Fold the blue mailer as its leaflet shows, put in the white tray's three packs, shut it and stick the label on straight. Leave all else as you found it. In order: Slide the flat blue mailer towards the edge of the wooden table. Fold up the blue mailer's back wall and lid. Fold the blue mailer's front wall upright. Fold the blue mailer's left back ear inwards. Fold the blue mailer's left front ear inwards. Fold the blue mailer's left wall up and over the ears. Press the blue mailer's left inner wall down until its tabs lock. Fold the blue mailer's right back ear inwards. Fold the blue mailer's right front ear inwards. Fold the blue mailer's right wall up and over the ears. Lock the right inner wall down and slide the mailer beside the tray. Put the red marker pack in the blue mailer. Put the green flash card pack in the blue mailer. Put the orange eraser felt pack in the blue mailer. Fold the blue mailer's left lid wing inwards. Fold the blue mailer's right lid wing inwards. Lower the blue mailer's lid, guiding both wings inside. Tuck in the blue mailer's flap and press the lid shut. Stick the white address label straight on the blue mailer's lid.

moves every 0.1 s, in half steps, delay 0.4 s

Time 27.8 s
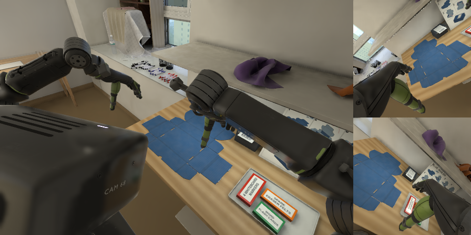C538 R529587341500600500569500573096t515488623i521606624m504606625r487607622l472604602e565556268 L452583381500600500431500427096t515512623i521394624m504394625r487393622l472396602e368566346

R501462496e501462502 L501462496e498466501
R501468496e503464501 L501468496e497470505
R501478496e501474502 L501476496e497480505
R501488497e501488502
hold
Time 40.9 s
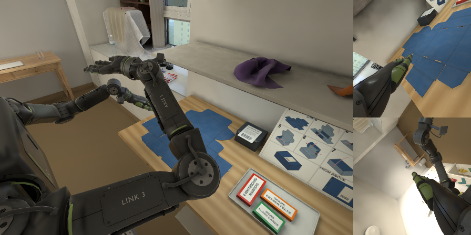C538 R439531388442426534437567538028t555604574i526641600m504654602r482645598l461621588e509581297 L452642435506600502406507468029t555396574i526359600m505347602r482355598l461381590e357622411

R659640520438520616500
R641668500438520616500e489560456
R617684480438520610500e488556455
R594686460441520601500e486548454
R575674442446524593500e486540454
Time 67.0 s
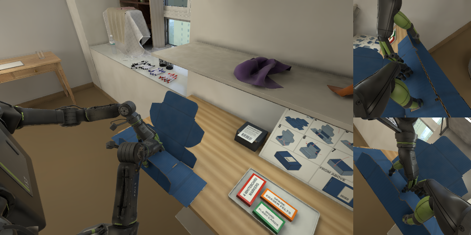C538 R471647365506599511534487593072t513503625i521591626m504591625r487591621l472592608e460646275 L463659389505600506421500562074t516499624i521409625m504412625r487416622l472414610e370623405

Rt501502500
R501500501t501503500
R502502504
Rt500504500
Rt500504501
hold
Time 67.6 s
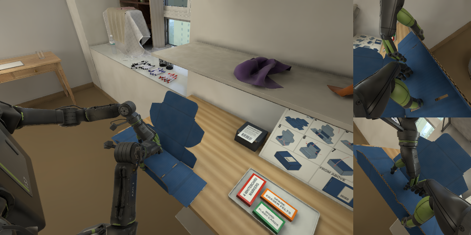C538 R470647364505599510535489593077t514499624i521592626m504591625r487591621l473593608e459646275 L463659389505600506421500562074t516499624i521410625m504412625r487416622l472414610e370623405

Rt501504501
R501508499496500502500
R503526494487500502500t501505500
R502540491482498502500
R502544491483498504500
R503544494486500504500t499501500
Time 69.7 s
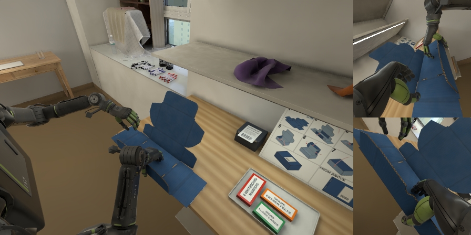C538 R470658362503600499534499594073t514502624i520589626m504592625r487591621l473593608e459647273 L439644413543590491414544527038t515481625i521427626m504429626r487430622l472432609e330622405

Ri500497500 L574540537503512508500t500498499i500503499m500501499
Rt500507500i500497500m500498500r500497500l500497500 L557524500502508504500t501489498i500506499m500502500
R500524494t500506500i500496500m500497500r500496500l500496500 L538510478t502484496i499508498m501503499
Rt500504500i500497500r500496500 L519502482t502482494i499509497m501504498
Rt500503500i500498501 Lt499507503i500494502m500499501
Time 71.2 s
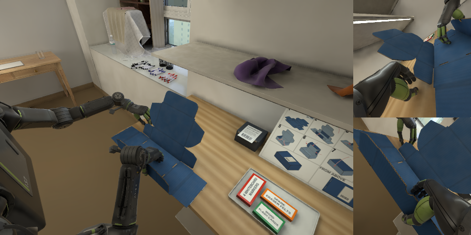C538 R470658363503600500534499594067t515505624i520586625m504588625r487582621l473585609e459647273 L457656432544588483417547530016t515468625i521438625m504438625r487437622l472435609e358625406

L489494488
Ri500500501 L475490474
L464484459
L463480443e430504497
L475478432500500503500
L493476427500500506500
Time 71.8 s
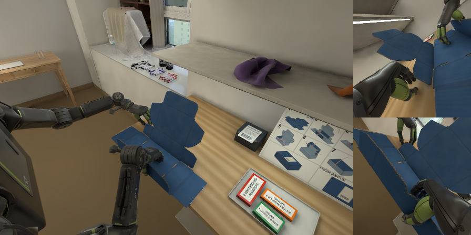C538 R471658363503600500534499594067t515505625i521587625m504588625r487582621l473585609e459647273 L457656431544588483417547530016t515468625i521438625m504438625r487437622l472435609e357626405

L514480427502492510500
L530488428504480514500i501499501
L543494431504470514500i501498501
L553498435504462514500r500497500e537524485
L554504449501456511500r500499500
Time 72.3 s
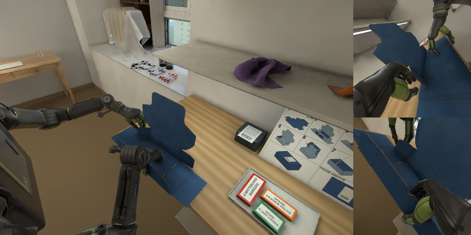C538 R470658363503600500534499594067t515505625i520587625m504588625r487582621l473585609e459647273 L449651416543589484416546530016t515469625i521439625m504438625r487437622l472435609e342626405

L555510466500452508500
L549514482502456507500i500501500m500498500
L539514492500464506500
L524510500500478503500
L509504502
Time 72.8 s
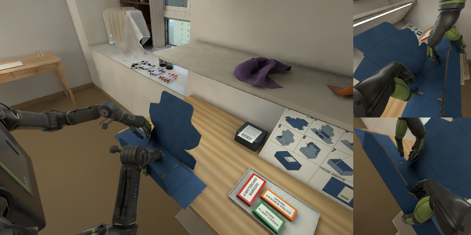C538 R471658362504600500535499594068t515505625i519588625m503589625r487582621l473585609e459647273 L460650400534594498406534504016t515469625i522437626m504439625r487437622l472435609e348630402

L486496506500510497500
L467490510500528494500t500503500i500497500m500496501r500497500l500497500
L451486515498540490500t500515500i500485500m501483500r500487500l500487500
L441482517495546485500t500522500i499478500m501474499r500481500l500481501e419452545
L439482518484540473500m501475498e416476513
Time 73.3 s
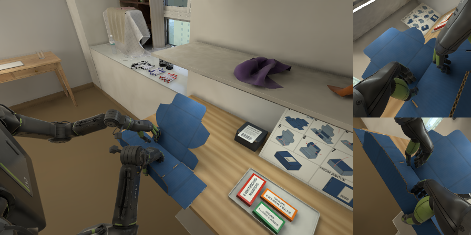C538 R471658362504600500535499594068t515505625i519588625m503589625r487582621l473585609e459647274 L468653397530595507407531479016t515469625i521438626m504437625r487437622l472435609e359638393

L440484516474528463500m500489499r500489500l501493500e424512474
L438486515469518459500i500497499m499501500l501496499e440542441
L426492514465512458500m499505501e446552422
L410496511461504460500e441548413
L394502507457494467500
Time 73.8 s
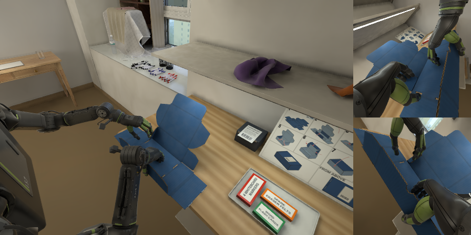C538 R471658363504600500535499594068t515505625i519588625m503589625r487582621l473585609e459647273 L456649400542590490410543508057t515488625i521418626m505413625r487420622l472417610e341630402

L400506491456484477500
L436510464459474492500
L482512454463470505500
L531508471474474509500
L566504498486482506500
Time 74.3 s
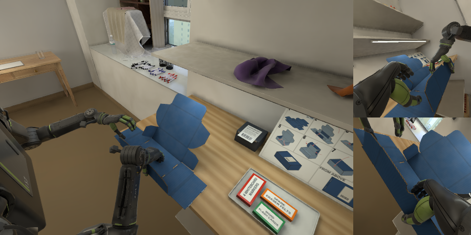C538 R471658362504600500535499594068t515505625i519588625m503589625r487582621l473585609e459647273 L434646402569561461432573494062t515491625i521415625m504414625r487415622l473413609e323641381

L579502523496494502500e552510544
L578502527504506498500
L578500506512516495500
L578498479514528496500
L573498461509540505500
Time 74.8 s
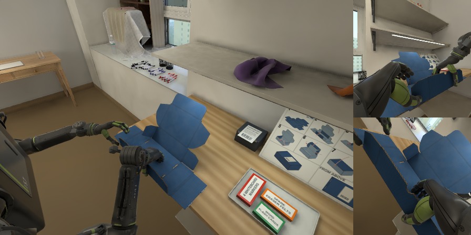C538 R471658362504600500535499594069t515505625i519589625m503590625r487582621l473585609e459647274 L433648396579550463438567459062t515491625i521415625m504415625r487415622l473413609e316643369

L561500450505546512500
L546502439501548517500t500498500
L531502436498544517500
L513500444498534514500t501498500
L502500459498524509500
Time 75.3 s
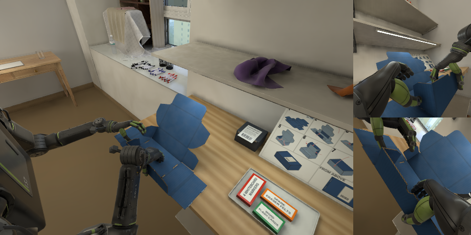C538 R471658362504600500535499594069t515505625i519589625m503589625r487582621l473585609e459647274 L453648394570552452432570478063t515493624i521415625m504415625r487415622l473413609e337645381

L499500480
L497498500499498499500t502499500
L495498520500486494500
L492498539501476493500t502500500
L486496552502468489500e457508483
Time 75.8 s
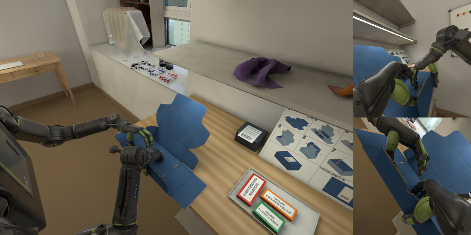C538 R471658362504600500535499594068t515505625i519588625m503589625r487582621l473585609e459647274 L459649379541559431420561504061t514491624i521415625m504415625r487414622l473413609e351641390

L473492554503462484500t501501500e442512472
L456488543505458483500
L442482531503458481500t500502500
L436480526503460481500
L442480523503464484500t499501500
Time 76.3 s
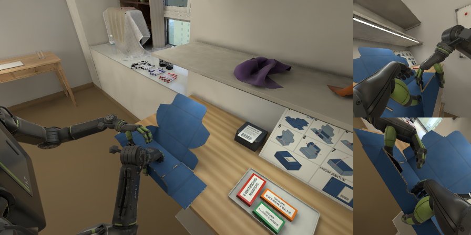C538 R471658362504600500535499594068t515505625i519588625m503589625r487582621l473585609e459647273 L457648386554557438424565493060t515490624i521415625m504415625r487414622l473413609e345642387

L453484520504470487500
L467490513501478490500
L486496506
L499498501501498499500
hold
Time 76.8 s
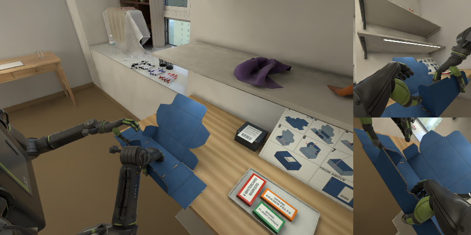C538 R471658362504600500535499594069t515505625i519589625m503589625r487582621l473585609e459647273 L443643396581547466443577470062t516491624i521415625m504415625r487414622l473413609e326647371

hold
hold
L481502510497494489500t500509500i500490500m500491500r500491500l500492498
L456504522494484476500t500517500i500482500m500480500r500479500l499484494
L437506532494478465500t500517499i500484500
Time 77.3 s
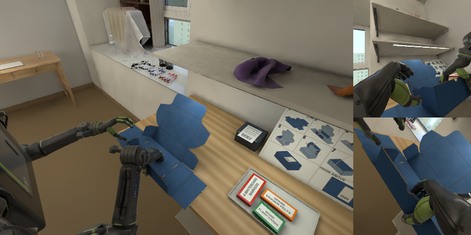C538 R471658362504600500535499594069t515505625i519589625m503589625r487582621l473585609e459647274 L439642398587544475450580466062t515491624i521415625m504415625r487414622l473413609e323648364

L425512535495474461500t500512498m500488499l500492496e537518404
L420536533494478468500i500496499m500496500l500496498
L422556527496486478500t500503499
L449568527498494487500
L484566526498498496500
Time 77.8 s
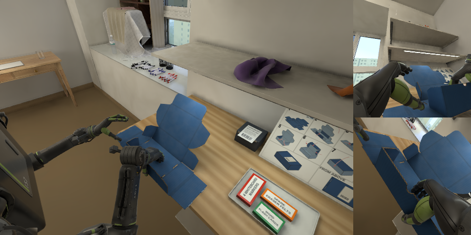C538 R471658362504600500535499594069t515505625i519589625m503589625r487582621l473585609e459647273 L429642404596525485472586458096t515508624i521397625m504396625r487395622l472398604e327652349

L521542527
L544510529
L540478525499500501500
L524458521495502503500e493498520
L523448526490510505500e478494542
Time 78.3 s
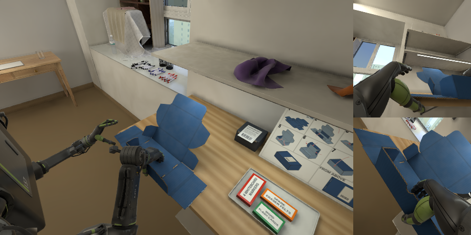C538 R471658362504600500535499594069t515505625i519589625m503589625r487582621l473585609e459647274 L416656411599510495489588453096t515512623i521395624m504394625r487394622l472396602e334654341

L532448534488522508500
L547454540484530512500
L559464542478534518500
L565474542473536524500
L567480542469536529500t501497501i500502501m500502500r500502500l500501501
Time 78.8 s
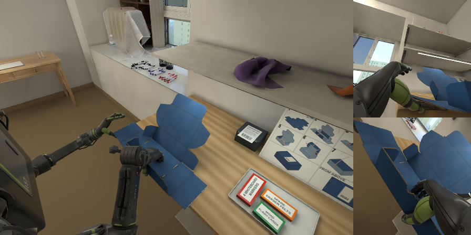C538 R471658362504600500535499594069t515505625i519589625m503590625r487582621l473585609e459647273 L425648418599512488484585450096t515512623i521395624m504394625r487394622l472396602e337654349

L567486536462532530500
L564492528457526534500t501495502
L555500517452518535500t501495501e520448574
L544506505447512535500t501494501e510454558
L538510499444508536500
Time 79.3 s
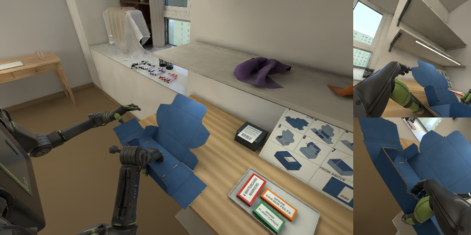C538 R471658362504600500535499594069t515505625i519589625m503589625r487582621l473585609e459647273 L440641428585523453450565442096t514513622i521396625m504395625r487395622l472397603e338646380

L537510498447508535500
L532508497456506531500t502497501
L524506497466504523500
L514504496481502512500
L505500497493500505500t502498500
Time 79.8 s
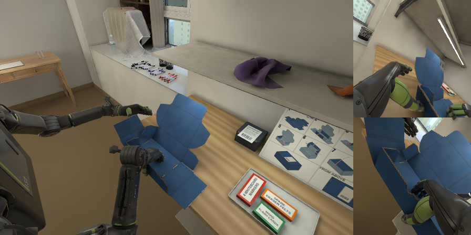C538 R471658362504600500535499594069t515505625i519588625m503589625r487582621l473585609e459647273 L452642430569519430428513432096t515509623i521396625m504395625r487396622l472397603e343633399

L501498499
hold
hold
hold
hold
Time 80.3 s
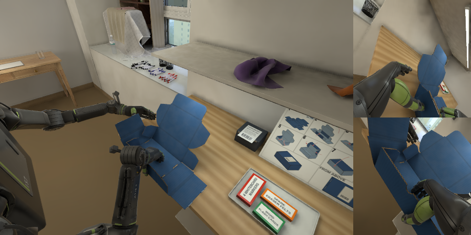C538 R471658363504600500535499594069t515505625i519588625m503589625r487582621l473585609e459647273 L456643429564513425426488434096t515507624i521396625m504395625r487396622l472397603e348628404

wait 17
L518502489492510509500
L537506480484522518500
L549508472477530522500t501499501
L552508469476532524500t500496502i500505500m500505500r500504500l500502501
L542502462483528519500t499497502
L527494457489522512500t499497501i500504500m500505500r500504500
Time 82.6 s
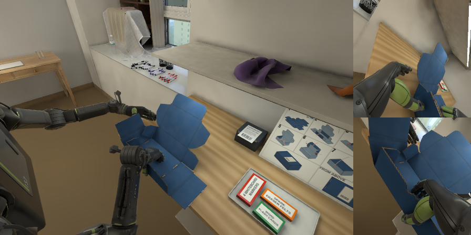C538 R471658363504600500535499594069t515505625i519588625m503589625r487582621l473585609e459647273 L458644428560513421423483439096t516507623i521396625m504395625r487396622l472397603e349627405

L503492455496514504500t499496501i500500501m500499500r500503500l500502501
L485490454503508497500t500491501i500503501m501500500l500502501
L473490455505506494500t500486501i500506501m500502500e446516503
L476490452504506493500t501481501i500511502m500504501r500503500l500503502e450514501
L493494451502500491500i500508501m500504500
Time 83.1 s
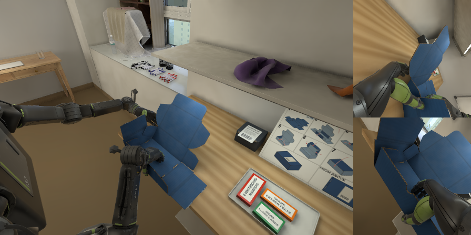C538 R471658363504600500535499594068t515505625i519588625m503588625r487582621l473585609e459647273 L467644418537506407415461464089t515505625i521402625m504401625r487400622l472399604e371620407

L513496453502496491500t500494500i500504501m500501500
L526500456504492490500t499505500i500498500m500498500r500499500l500499500
L536504454506486487500t499515499i500492499m500496500r500495500l500497498
L542508474510480480500t498522497i500490498m500491500r500492500l500493496
L544510496514478472500t497519496i500488497r500492500
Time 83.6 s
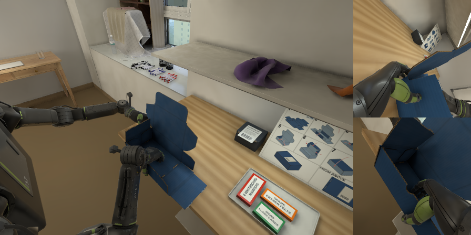C538 R471658363504600500535499594068t515505625i519588625m503588625r487582621l473585609e459647273 L463642406534507406412468466064t516486626i521410627m504404626r487404622l472403606e360624406

L537510512517480469500t496514496r500494500
L529506518517482472500t496507497
L519504515510488482500
Lt493495501
Lt491493502
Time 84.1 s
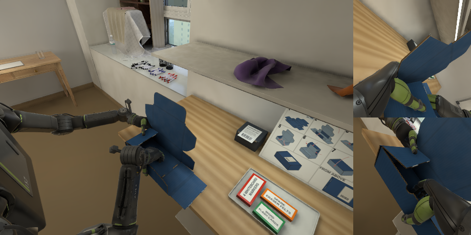C538 R471658363504600500535499594069t515505625i519588625m503589625r487582621l473585609e459647273 L473643401548507412413488452096t518513623i521396625m504395626r487395622l473400604e360631400

Lt489493502
Lt489492502
Lt490492502
Lt490491502
L502506504t490491502
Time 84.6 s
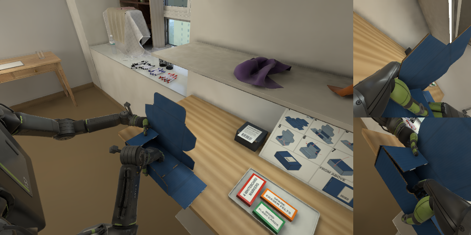C538 R471658362504600500535499594069t515505625i519589625m503589625r487582621l473585609e459647274 L476643403553506416416499446096t520518621i521394624m504394626r487393622l473399604e364635396

Lt491490502
Lt491490501
Lt491490501
Lt491491501
Lt491493501
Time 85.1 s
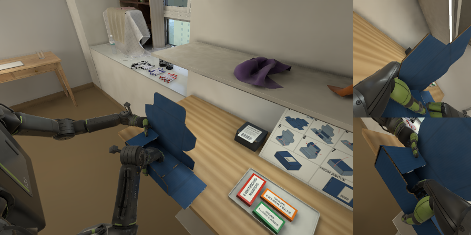C538 R471658362504600500535499594069t515505625i519589625m503589625r487582621l473585609e459647274 L476643403554506416416499446096t517514622i521394624m504394626r487393622l473399604e364635396

Lt490496500
Lt490496499
Lt490496499
Lt490496499
Lt491496500
Lt493496500
Lt489496500
Lt494497500
Lt491496500
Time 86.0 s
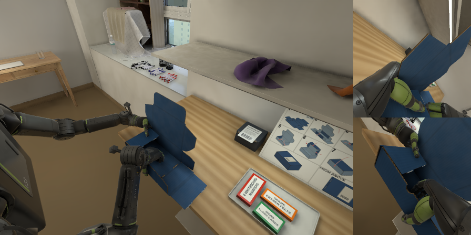C538 R471658362504600500535499594069t515505625i519589625m503589625r487582621l473585609e459647274 L476643403554506416416499446096t516511623i521394624m504394626r487393622l472398604e364635396

Lt496497500
R497518495 Lt494497500
R495500493t500499500i502500501m501500501r500503500l500503500 Lt500498500
R494478495490496505500m501499500r500501500l500501500 Lt500498500
R492444500495488503500t500508500i501494500m500497500r500502500l500501500e538472529 Lt495497500
R489418509499478501500t500510500m500497500e557456538 Lt493498500
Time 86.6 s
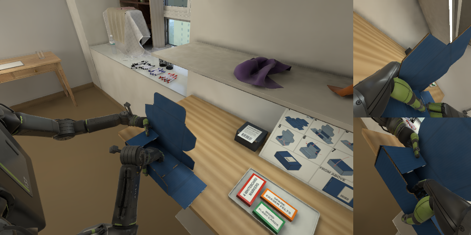C538 R471658362504600500535499594069t515505625i519589625m503589625r487582621l473585609e459647274 L476643403554506416416499446096t517510623i521394624m504394626r487393622l472398603e364635395

R487418518497462500500t500510500i500495500m500498500e552452547
R483432531496446502500t500503500i500498500m500498500e545448551
R475446540497440503500t499497500i500501500m500497500e549442547
R464460546497440503500t499496500m500498500e549436544
R450480552497440503500i500501500e535442548
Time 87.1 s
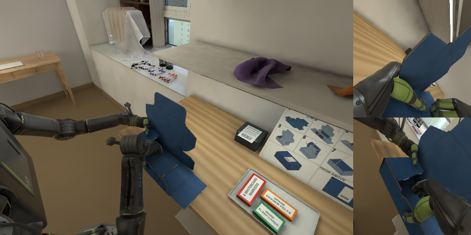C538 R469646363503600496523503597059t516512625i521584625m504587625r487585621l473586609e466642279 L476643403554506416416499446096t519509623i521394624m504394626r487393622l472397603e364635395

R441494557500438503500e520446553 Lt499500499
R434502559500440503500e498458562
R435504557499442501500r500498500l500498500 Lt495499500
R443512548497450500500t500507500i500497500m500498500 Lt493499500
R458520535496464499500t500502500i500498500m500497500
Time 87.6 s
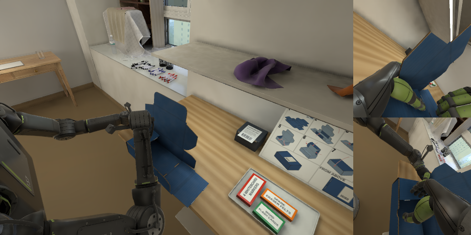C538 R459635376504600494467507594060t515510625i521584626m504585625r487585621l473587609e478626292 L476643403554506416416499446096t518509623i521394624m504394626r487393622l472397603e363635395

R478530515493480496500t500508499i500495499
R496532502494494495500t500501500i500497500m500496500r500497500l500497500 Lt499500499
R507526493498500496500t500507499i500496500m500498500 Lt495500499
R507522490t501514498i500493500m500495499r500495500l500495500 L501496499t497501500
R507520490t501522495i499488498m500493498r500496500 L503486497t501504501
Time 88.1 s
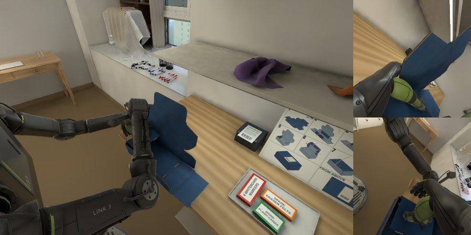C538 R445639389507599492429511570054t515513625i521582626m504583625r487583621l473584609e474617309 L476644404554506416416499446096t518508623i521394624m504394626r487393622l472397603e363635395

R504518493t501516497i500491499m500494499r500494500l500495500 L503478494t501503501
R501518496t501507499m500495500r500492500l500493500 L503474494t502503500
R500518497503500503500t500497502i500499501m500498501r500493500l500493500 L501478496t498502499
R498520496506500508500t500495502r500495500 L501486496t499501499
R501522496509502511500t499496501
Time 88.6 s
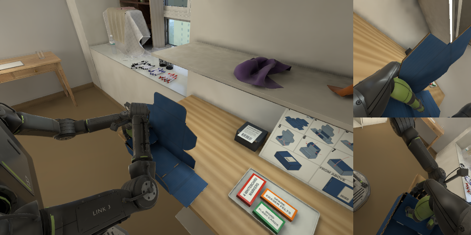C538 R446645388510599491429514569029t515529622i521571624m504575624r487578621l473579609e473618309 L476642404554507416416500446096t515510623i521394624m504394626r487393622l472397603e363635395

R503522494511502512500 Lt499500500
R503520494513500512500t500504500i500498500m500498500r500497500l500497500 Lt500501500
R503524494515500513500t500502500i500499500 Lt499500500
R503524494512502514500t500501501m500499500 Lt501500500
R503524494506502508500t500499500i500501500r501500500 Lt502499500
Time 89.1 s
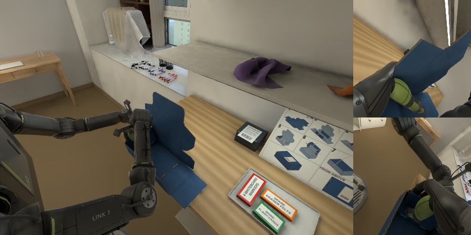C538 R446650388504600495428506569031t515525623i521570625m504572625r487569621l472572609e472622305 L477639403554506416416500446096t514513622i521394624m504394626r487393622l472397603e363634397

R498522496503500503500t500501500i500500499r500499500
R496514499500498500500t501503499i500499499
R496506502497496497500t501507499i500497500m500499500
R493502502497494495500t501511498i500496500m500498500r500498500 Lt500499500
R492500503495492493500t501511497i500495499m500497499l500499500
